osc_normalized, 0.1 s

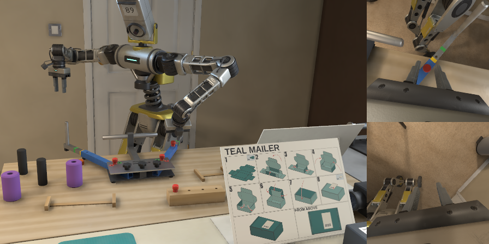R 341 -310 213, 0 0 -100, 25 -97 0, 43. L 172 361 77, -29 -50 -82, -86 51 0, 36. Base. Camera 1439 1546 670, -72 -64 -28, -67 74 4

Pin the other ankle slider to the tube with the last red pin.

[0.000, 0.000, 0.000, 0.000, 0.000, 0.000, 0.22, 0.030, 0.025, 0.074, 0.046, -0.001, 0.099, 0.34, 0.000, 0.000, 0.000]
